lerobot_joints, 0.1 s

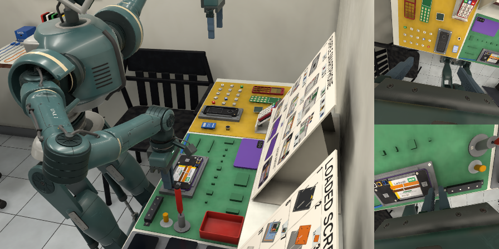R joints 85 51 -103 127 -104 78 -102, 345 -174 46, 2 0 -100, 0 -100 0, 12. L joints -12 122 30 110 125 -92 33, 365 338 320, 0 0 -100, 0 -100 0, 110. Torso joints 368. Base. Camera 698 -992 759, -28 81 -51, 95 29 -7
{"right_j1.pos": 84.9, "right_j2.pos": 51.0, "right_j3.pos": -103.0, "right_j4.pos": 127.1, "right_j5.pos": -104.2, "right_j6.pos": 78.0, "right_j7.pos": -101.9, "right_grip.pos": 10, "left_j1.pos": -12.4, "left_j2.pos": 122.2, "left_j3.pos": 30.1, "left_j4.pos": 110.1, "left_j5.pos": 124.5, "left_j6.pos": -92.0, "left_j7.pos": 32.9, "left_grip.pos": 100, "t1.pos": 367.7, "forward.pos": 0.0, "left.pos": 0.0, "turn_left.pos": 0.0}

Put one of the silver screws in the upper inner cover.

{"right_j1.pos": 84.8, "right_j2.pos": 56.9, "right_j3.pos": -103.7, "right_j4.pos": 130.2, "right_j5.pos": -104.3, "right_j6.pos": 78.1, "right_j7.pos": -104.5, "right_grip.pos": 10, "left_j1.pos": -12.4, "left_j2.pos": 122.2, "left_j3.pos": 30.0, "left_j4.pos": 110.1, "left_j5.pos": 124.5, "left_j6.pos": -92.0, "left_j7.pos": 32.9, "left_grip.pos": 100, "t1.pos": 367.7, "forward.pos": -0.1, "left.pos": 0.0, "turn_left.pos": 0.0}
